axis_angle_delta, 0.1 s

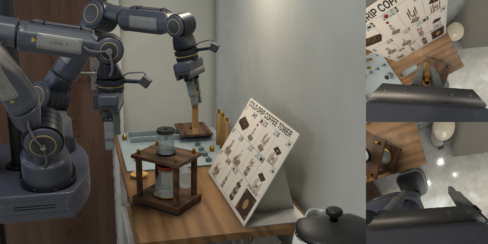R 241 -336 293, 0 0 -100, -20 -98 0, 110. L 500 -123 322, 17 -11 -98, -56 -83 -1, 18. Base. Camera 172 -1631 712, 18 94 -28, 98 -19 -1

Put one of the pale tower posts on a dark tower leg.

right position: 0.0 0.0 0.0
left position: -0.9 -1.4 -1.9; rotation: -0.64 0.22 -0.74 0.7; gripper: 0.8
base: 0.0 0.0 0.0
